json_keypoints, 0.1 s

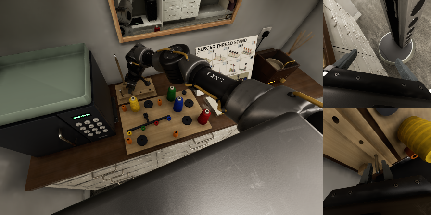R 697 -53 974, 18 29 -94, -86 52 0, 27. L 123 202 909, -9 -66 -75, -57 65 -51, 110. Base. Head -22 57. Camera 115 -25 1620, 50 -20 -84, -37 -93 0
{"right": {"points": [676.2, -87.7, 1086.3, 717.5, -64.8, 973.6, 677.5, -40.6, 973.5]}, "left": {"points": [133.5, 281.4, 998.7, 86.0, 244.0, 876.4, 160.2, 160.0, 942.3]}, "base": [0.0, 0.0, 0.000], "head": [-0.383, 0.997]}

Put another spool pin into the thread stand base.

{"right": {"points": [676.0, -87.3, 1086.2, 706.1, -57.8, 973.4, 689.1, -47.3, 973.4]}, "left": {"points": [133.2, 281.0, 999.0, 85.7, 243.6, 876.7, 159.9, 159.7, 942.6]}, "head": [-0.381, 0.997]}
